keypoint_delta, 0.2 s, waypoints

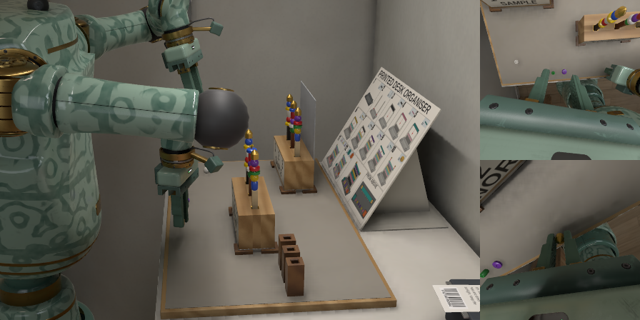R -126 556 1194, 1 100 1, -27 1 -96, 15. L -100 354 1401, 25 97 -5, -22 0 -98, 36. Camera 1412, 0 34 94, 100 1 0

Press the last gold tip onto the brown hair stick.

R519454504497501484505501513 L500500500
